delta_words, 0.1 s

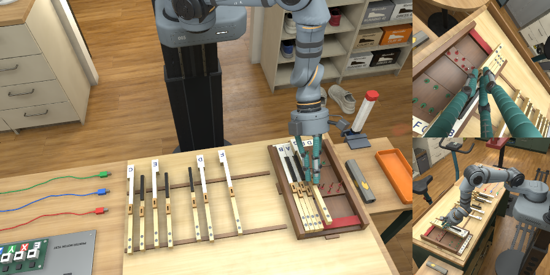R 262 779 475, 10 80 -59, 9 -60 -79, 16. Camera 893, -5 77 63, 100 7 0

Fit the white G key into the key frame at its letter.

R down 5 away 1 tipaway 0 close 3
